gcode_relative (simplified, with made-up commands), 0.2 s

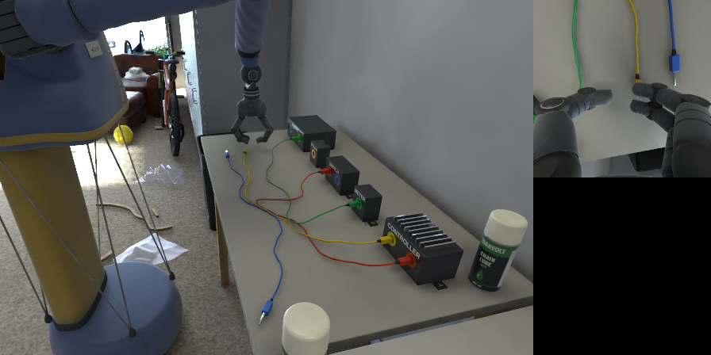R 626 107 49, 1 0 -100, -98 19 -1, 26, tips 0 -25 159, 15 23 160, -15 24 160. Base. Camera 583 -1172 571, 7 88 -47, 100 -7 1

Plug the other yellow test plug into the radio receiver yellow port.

G91 G1 X-19.2 Y-4.4 Z-13.0 A-0.3 B0.2 C5.3 S26.1
